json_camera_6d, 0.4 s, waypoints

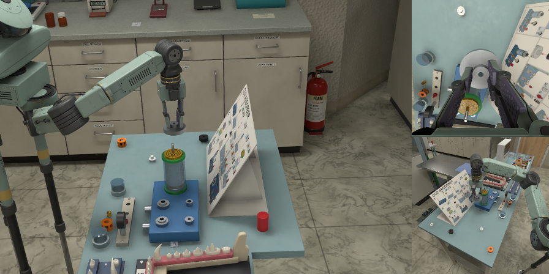R -107 -52 1819, 3 86 51, 96 -17 22, 26. Base. Camera 1090, -3 -86 -50
{"arm": {"position": [-0.107, -0.052, 1.819], "rotation": [-0.279, -0.481, 0.831, 0.960, -0.170, 0.224], "gripper": 0.026}, "base": [0.000, 0.000, 0.000]}

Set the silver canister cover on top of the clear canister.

{"arm": {"position": [-0.107, -0.034, 1.700], "rotation": [-0.278, -0.476, 0.834, 0.960, -0.168, 0.224], "gripper": 0.023}, "base": [0.000, 0.000, 0.000]}
